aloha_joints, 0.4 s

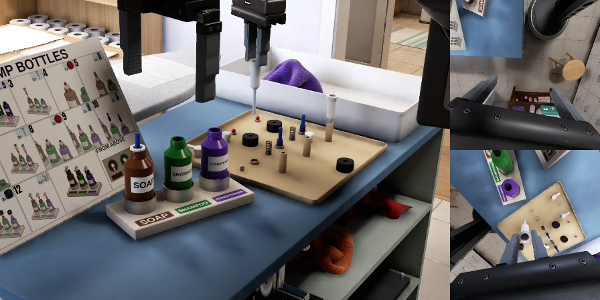R joints 112 32 -116 118 -69 10 -60, 466 -227 259, 0 0 -100, 81 -59 0, 26. L joints 147 52 -127 130 -78 31 -134, 389 359 405, 0 0 -100, -91 42 0, 110. Torso joints 878. Base. Camera 80 1046 650, 30 -86 -40, -94 -34 3
[2.558, 0.902, -2.209, 2.268, -1.358, 0.546, -2.344, 1.00, 1.961, 0.559, -2.020, 2.066, -1.211, 0.183, -1.042, 0.23, 0.878, 0.000, 0.000, 0.000]

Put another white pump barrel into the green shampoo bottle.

[2.559, 0.904, -2.209, 2.270, -1.358, 0.547, -2.343, 1.00, 1.940, 0.273, -1.951, 1.748, -1.233, 0.301, -1.049, 0.00, 0.878, 0.000, 0.000, 0.000]
